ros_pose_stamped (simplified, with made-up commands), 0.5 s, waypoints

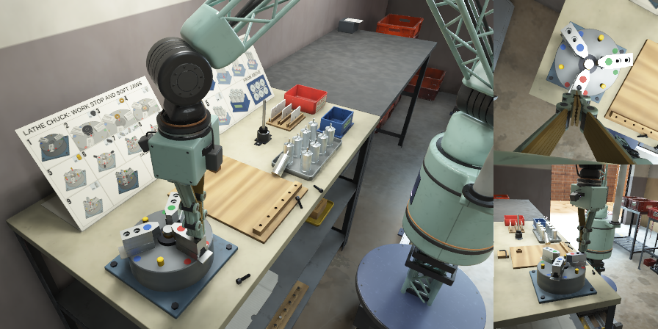R 474 755 161, 0 0 -100, 30 -96 0, 0. Base. Camera 94 1133 701, 45 -67 -58, -83 -56 1
pose: {position: {x: 0.4741, y: 0.7550, z: 0.1614}, orientation: {x: -0.989, y: -0.150, z: 0.000, w: 0.000}}
gripper: {position: 0.0000}
base: {forward: 0.0000, left: 0.0000, turn_left: 0.000}

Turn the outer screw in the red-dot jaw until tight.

pose: {position: {x: 0.4741, y: 0.7550, z: 0.1615}, orientation: {x: -0.846, y: -0.533, z: 0.001, w: 0.001}}
base: {forward: 0.0000, left: -0.0001, turn_left: 0.000}
